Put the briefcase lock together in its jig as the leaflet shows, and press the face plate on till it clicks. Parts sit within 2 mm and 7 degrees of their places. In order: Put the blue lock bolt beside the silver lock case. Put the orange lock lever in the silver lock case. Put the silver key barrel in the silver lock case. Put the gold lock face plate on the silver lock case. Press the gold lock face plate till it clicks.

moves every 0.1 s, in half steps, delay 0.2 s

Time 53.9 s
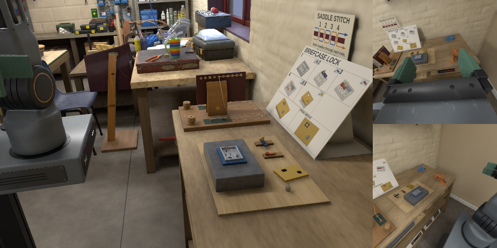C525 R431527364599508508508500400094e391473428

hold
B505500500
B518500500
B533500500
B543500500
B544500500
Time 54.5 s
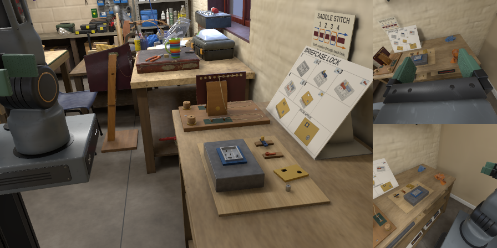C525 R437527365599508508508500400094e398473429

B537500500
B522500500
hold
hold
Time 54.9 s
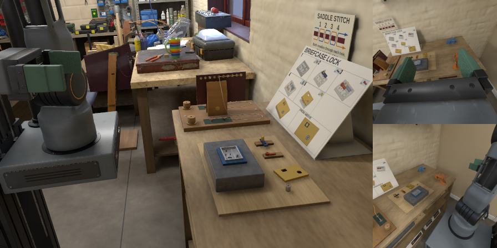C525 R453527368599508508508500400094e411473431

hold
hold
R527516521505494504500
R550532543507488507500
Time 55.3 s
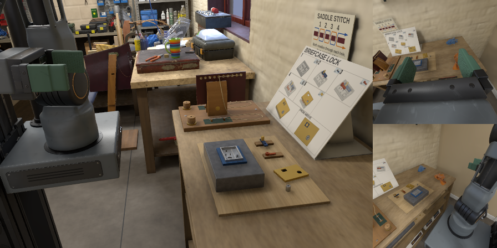C525 R453527368599508508508500400094e413473432

R570544558508484511500
R575548562507482517500
R576550564504480519500
R576552567500478522500
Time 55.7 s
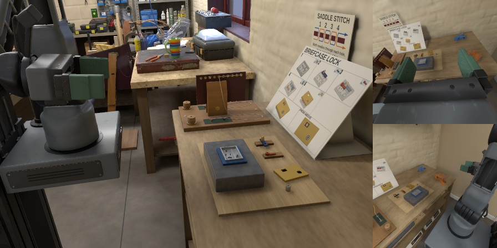C525 R465535377597514518517506402094e414473433

R576554567494478523500
R576554567493478525500
R576552567490476524500
R576552564487476524500
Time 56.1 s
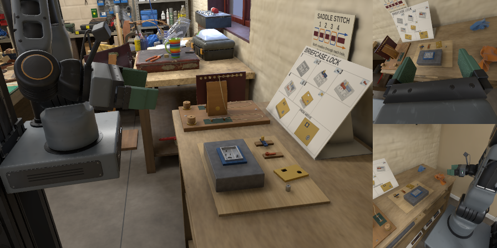C525 R483547393588532534533509406094e415473433

R576554564485476520500
R576552564484478519500
R576552564484478519500
R575550562483478517500
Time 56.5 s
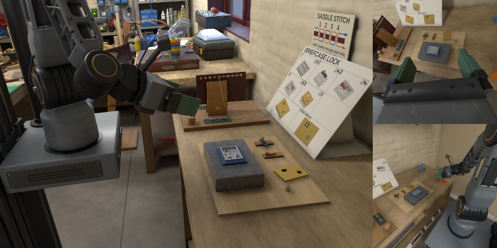C525 R498558406577547544547506412094e418474429

R574550561484480511500
R569546557487482509500
R559538549489484508500
R545528537491488504500
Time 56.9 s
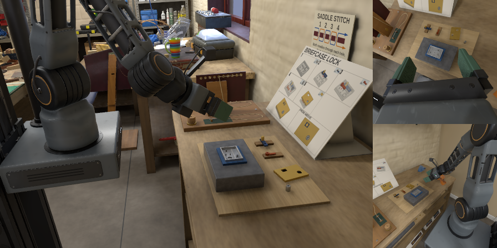C525 R514568419563560549559502420094e430476424

R525516519496494501500
R509506506
hold
hold
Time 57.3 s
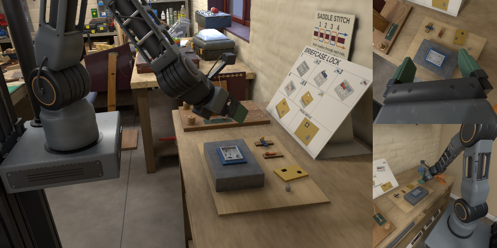C525 R522574425558564550565500424094e440479423

R517512520500500500460
R534526542500498500460
R548538559498498501460
R555544569497498502500
R559546574497498502460
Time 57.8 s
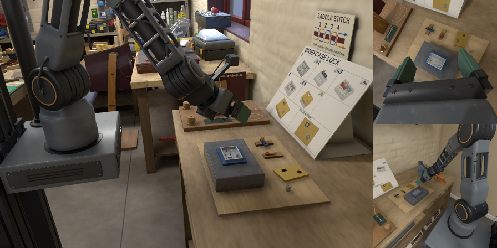C525 R525576430558564550566500424094e444480423

R560548575500498503460
R560548575500498503460
R560548575497498502500
R557548575497498502500
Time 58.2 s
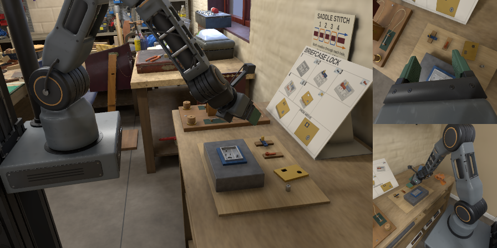C525 R539588447555567550567501426061e461489429

R556550573498498501500
R553552565498498501500
R546550556
R533544540498500501500
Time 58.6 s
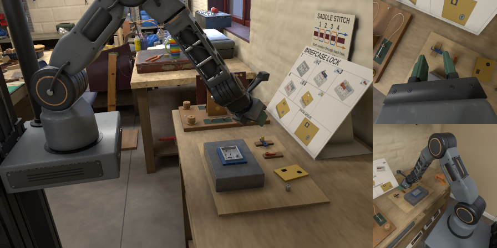C525 R550597461553569550568500427034e470497435

R520536525
R510520510
hold
hold
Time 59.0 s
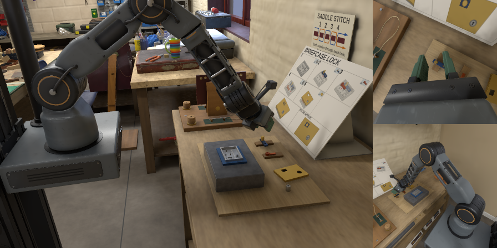C525 R557607471552570549569500427034e478506440

hold
R502512506
R504524509500502500500
R504530509
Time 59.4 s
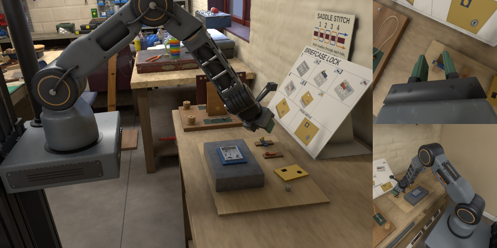C525 R558609471552570549569500427034e479508440

R502528506
R500522503
R500518500
hold
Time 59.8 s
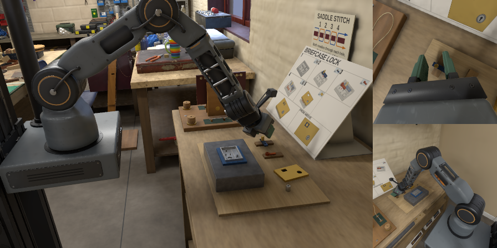C525 R558614473552570549568500427034e481512442

hold
hold
R500500500500500500473
hold
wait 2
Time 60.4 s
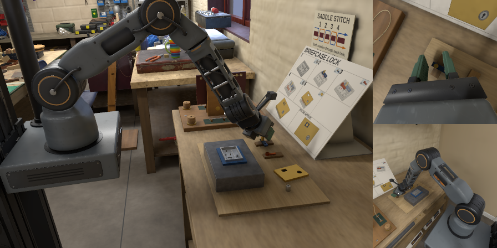C525 R558616473552570549568500427034e482513442

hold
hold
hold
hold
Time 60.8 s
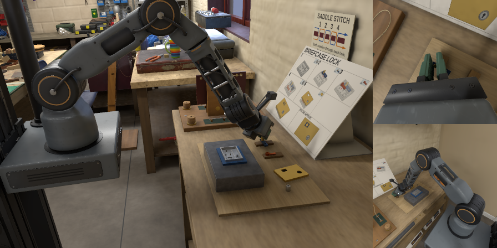C525 R558616473552570549568500427009e482513442

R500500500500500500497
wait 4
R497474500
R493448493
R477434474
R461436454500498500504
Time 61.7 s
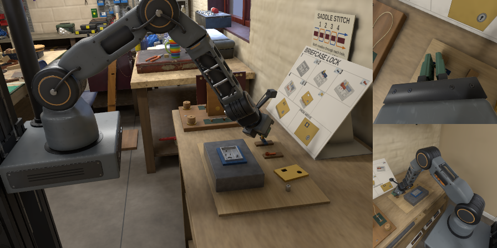C525 R558612472553570549568500427009e481511441

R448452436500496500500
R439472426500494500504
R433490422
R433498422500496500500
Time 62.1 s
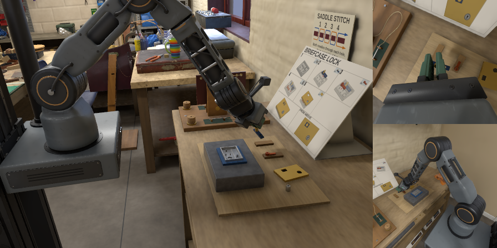C525 R547600459552569550570500428009e470497434

R439502426
R447506435501498502500
R458510451501498502500
R470512465500498500500
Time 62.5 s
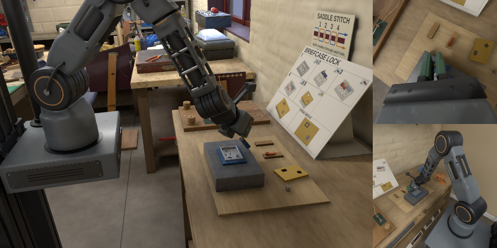C525 R534600444551569551571500429009e465493425

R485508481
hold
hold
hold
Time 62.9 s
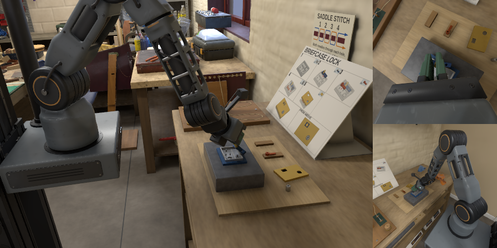C525 R530601439550569552572500430009e464493422

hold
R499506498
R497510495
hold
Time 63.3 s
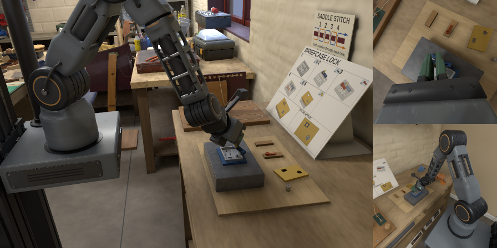C525 R530601439550569552572500430009e464493422

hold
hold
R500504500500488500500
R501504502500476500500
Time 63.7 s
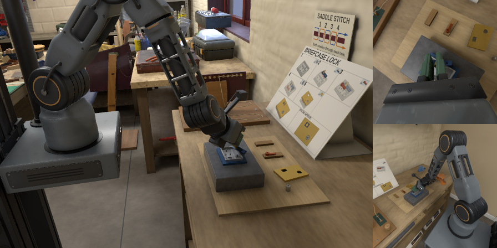C525 R529602439550569552572500430009e464493422

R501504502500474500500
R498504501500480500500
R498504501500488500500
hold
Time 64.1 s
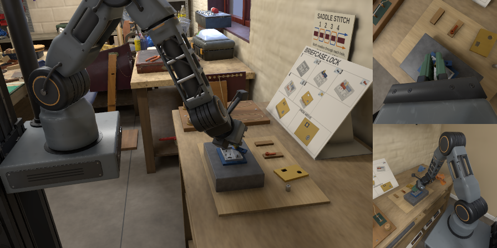C525 R529602439542569559581500442009e465494420

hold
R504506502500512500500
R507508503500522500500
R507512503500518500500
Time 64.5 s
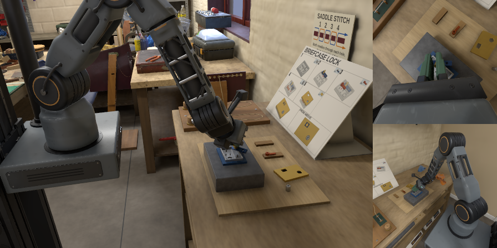C525 R529602439541569560583500444009e466495420

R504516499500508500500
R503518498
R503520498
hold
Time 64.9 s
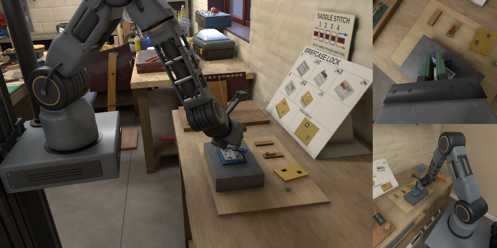C525 R530603439547568556577499436009e466494421

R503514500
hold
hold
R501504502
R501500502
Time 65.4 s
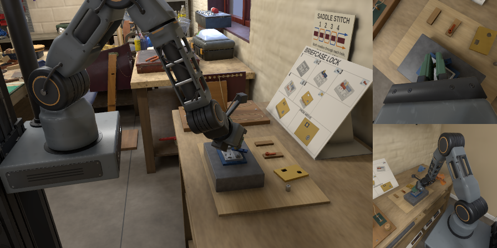C525 R530604439548568555577499436009e467495421

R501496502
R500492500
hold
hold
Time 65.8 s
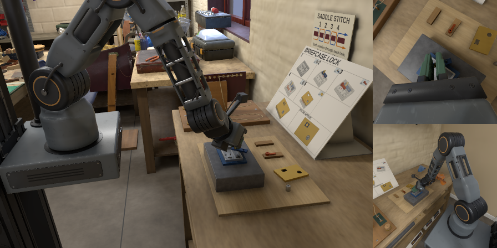C525 R530603439547569555576499436009e466495421

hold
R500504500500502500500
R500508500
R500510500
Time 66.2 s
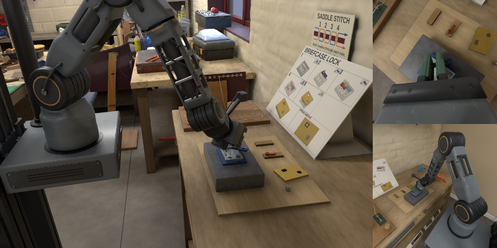C525 R530603439547569555576499435009e466494421

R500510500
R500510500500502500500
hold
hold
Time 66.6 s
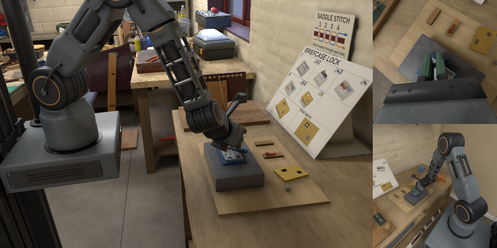C525 R530604439548568555576499435009e467495421

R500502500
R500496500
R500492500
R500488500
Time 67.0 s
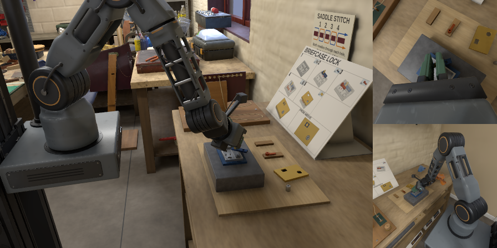C525 R530604439548569554575499434009e466495421

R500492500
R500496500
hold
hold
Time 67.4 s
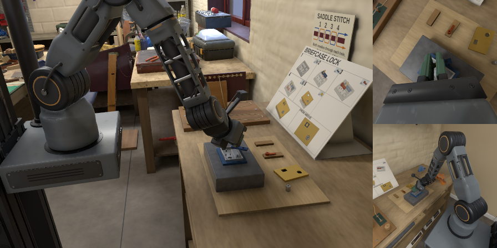C525 R530602439548569554575499434009e465494421

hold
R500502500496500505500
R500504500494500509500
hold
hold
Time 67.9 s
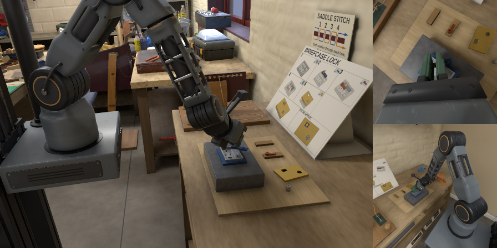C525 R530602439547571553575500434009e465494422

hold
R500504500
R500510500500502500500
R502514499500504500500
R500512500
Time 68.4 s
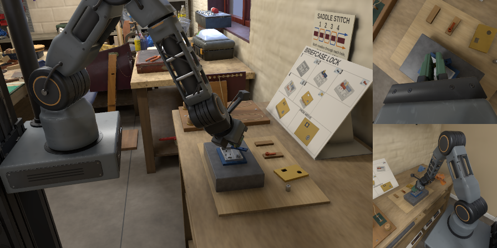C525 R530603439545572553575500434009e465494422

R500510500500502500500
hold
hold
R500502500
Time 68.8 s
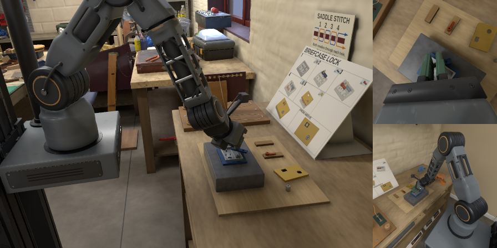C525 R530604439547571552574500433009e466494422

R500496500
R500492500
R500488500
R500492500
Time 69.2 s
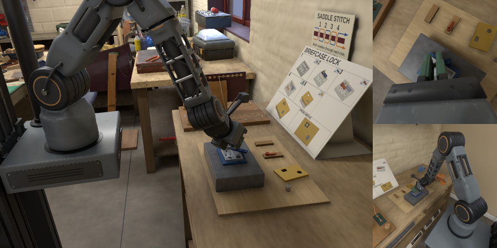C525 R530604439547572552574500433009e465494422

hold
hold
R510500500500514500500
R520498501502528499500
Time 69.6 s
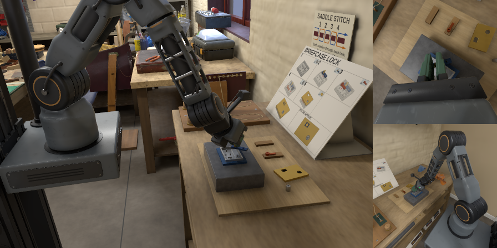C525 R530602439547572552574500433009e465493422

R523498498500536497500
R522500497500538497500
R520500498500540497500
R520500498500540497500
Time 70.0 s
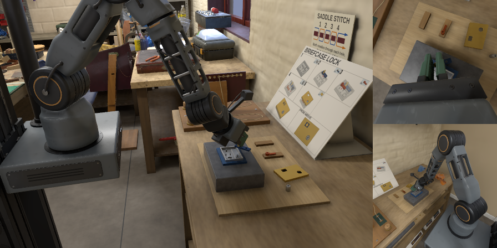C525 R533602439555571543561500421009e464493424

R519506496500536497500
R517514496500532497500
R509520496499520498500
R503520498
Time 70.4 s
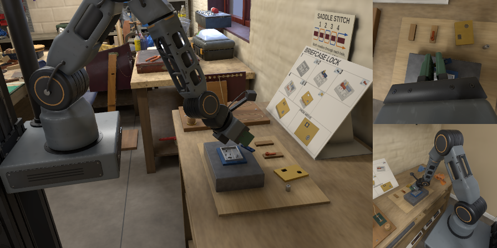C525 R538603438567570525534500406009e466493430

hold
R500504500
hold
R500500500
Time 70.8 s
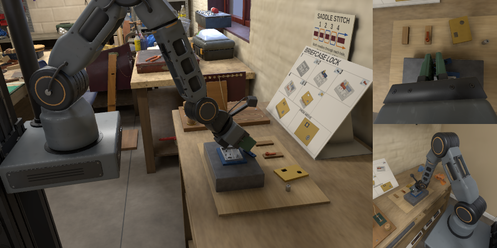C525 R539606438569570520529499404009e468495430

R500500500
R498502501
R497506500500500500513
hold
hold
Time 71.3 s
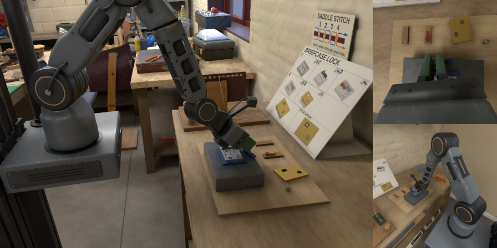C525 R538607438569570520529500404009e468495430

hold
hold
hold
R500500500500498500500
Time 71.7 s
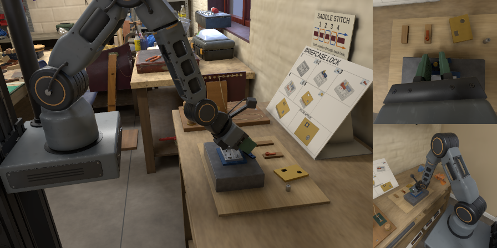C525 R538607438569570520529500404022e468495430

R501498502500488500500
R501496504500476500500
R501496504500466500500
R499498506503464500500
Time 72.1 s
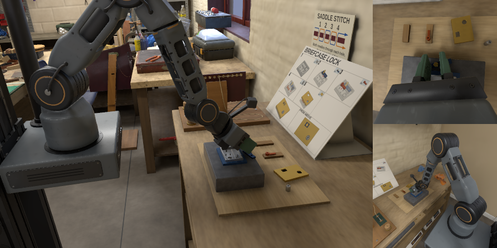C525 R538607438567570524535499406022e468495429

R498498504501468502500
R498498504500474500500
R500500503500486500500
R500500500
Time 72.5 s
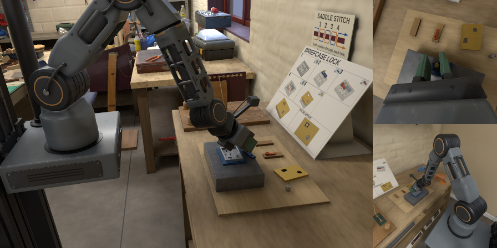C525 R538606439559570541558500418022e469497425

hold
hold
R503500500
R504500499500500500485
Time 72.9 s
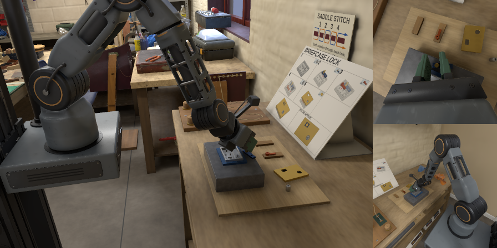C525 R538606439558570543559500419022e469497424

hold
hold
hold
hold
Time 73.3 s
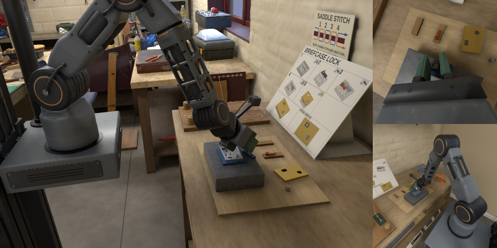C525 R539606439558570543559500419022e469497424

hold
hold
hold
R500482500500504500500
R497466500500512500500
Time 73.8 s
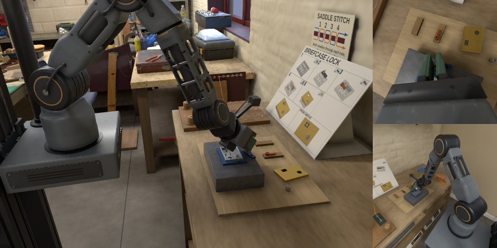C525 R539606439558570543559500419009e469497424

R489464498502522499500
R481474497500530500500
R477486494499530498500
R474498494499528498500
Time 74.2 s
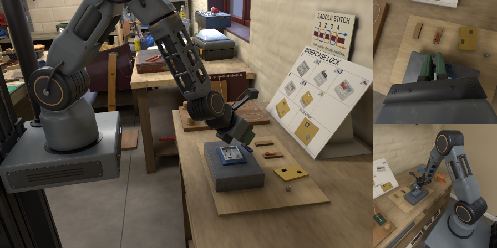C525 R537600439563569536549500413009e465493426

R477508494500522500500
R483512497500514500500
R492508499500506500500
R497504500
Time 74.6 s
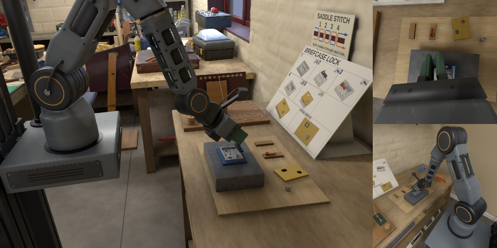C525 R532600438568569523532500405009e461489429

hold
hold
R498506501
R498510501
R498508501
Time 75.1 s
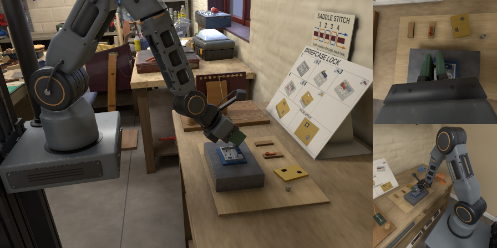C525 R531601438569569522531500405009e461490430

hold
hold
hold
R500506500
R500510500
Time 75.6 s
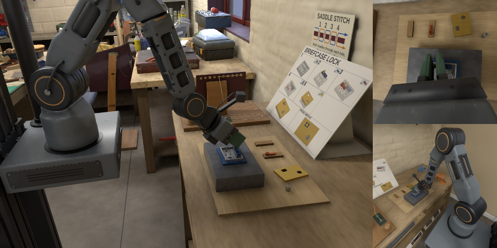C525 R531603438569569522531500405009e462490429

R500512500
R500512500
hold
hold
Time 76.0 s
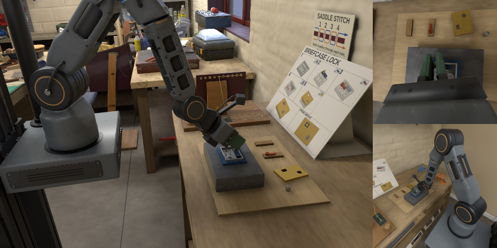C525 R531605438569569522531500405009e464492429

hold
R500500500500500500508
hold
hold
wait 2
